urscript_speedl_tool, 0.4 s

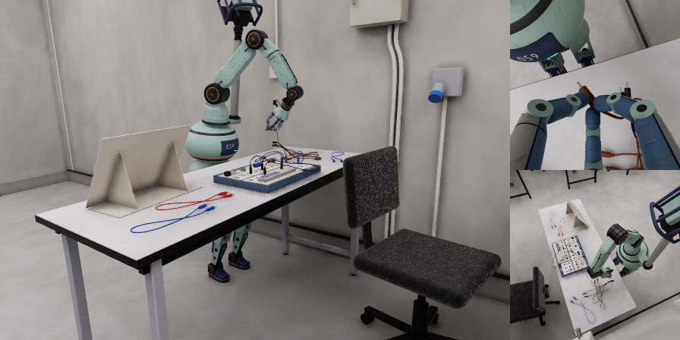R 86 254 2103, -50 77 40, 86 47 19, 7, tips 0 -17 147, 8 2 143, -9 2 143. Base. Camera 1174, -1 23 97, 100 3 0

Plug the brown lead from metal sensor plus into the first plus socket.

speedl(in_tool([-0.207, 0.032, -0.142, -0.64, 0.29, -0.38]), a=5)
rq_move(255)
set_thumb([0.000, 0.000, 0.000])
set_index([0.000, 0.000, 0.000])
set_middle([0.000, 0.000, 0.000])
set_base([0.000, 0.000, 0.000])
